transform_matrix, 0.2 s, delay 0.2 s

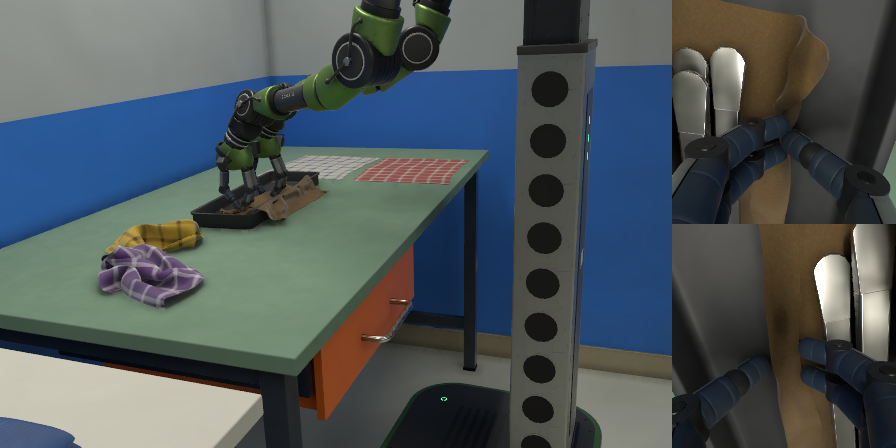R 594 -63 821, -3 0 -100, -100 0 3, 22, tips 0 -20 146, 12 19 147, -12 19 147. L 582 88 822, -3 -1 -100, 99 10 -3, 0, tips 0 7 146, 12 -5 147, -12 -4 147. Base. Camera -269 1350 1204, 41 -87 -28, -91 -42 -5
right matrix: -0.001 -1.000 -0.026 0.594 -1.000 0.001 -0.001 -0.063 0.002 0.026 -1.000 0.821; gripper: 0.022; thumb: 0.000 -0.020 0.146; index: 0.012 0.019 0.147; middle: -0.012 0.019 0.147
left matrix: -0.098 0.995 -0.033 0.582 0.995 0.098 -0.008 0.088 -0.005 -0.033 -0.999 0.822; gripper: 0.000; thumb: 0.000 0.007 0.146; index: 0.012 -0.005 0.147; middle: -0.012 -0.004 0.147
base: 0.000 0.000 0.000

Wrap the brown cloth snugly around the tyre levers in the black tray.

right matrix: 0.000 -1.000 -0.028 0.593 -1.000 0.000 -0.001 -0.063 0.002 0.028 -1.000 0.820; gripper: 0.024; thumb: 0.000 -0.021 0.145; index: 0.012 0.020 0.147; middle: -0.012 0.020 0.147
left matrix: -0.099 0.995 -0.031 0.593 0.995 0.098 -0.008 0.088 -0.005 -0.032 -0.999 0.820; thumb: 0.000 -0.012 0.137; index: 0.012 0.009 0.141; middle: -0.012 0.010 0.141
